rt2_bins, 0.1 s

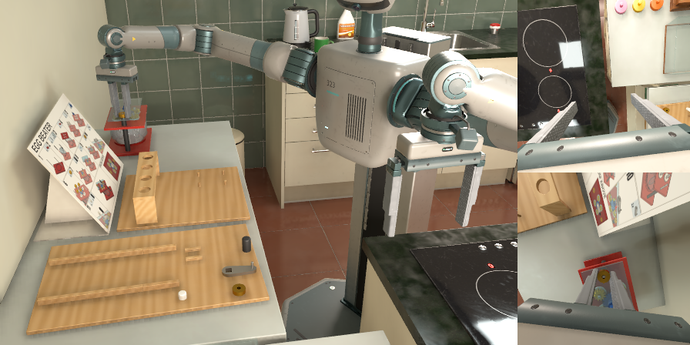R 497 -680 153, 0 0 -100, 62 -79 0, 29. L 413 473 264, 0 0 -100, 91 -42 0, 128. Base. Camera 1086 889 743, -53 -72 -46, -80 60 -1

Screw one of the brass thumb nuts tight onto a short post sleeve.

0 128 128 128 128 128 87 214 128 128 128 128 128 128 0 128 128 128
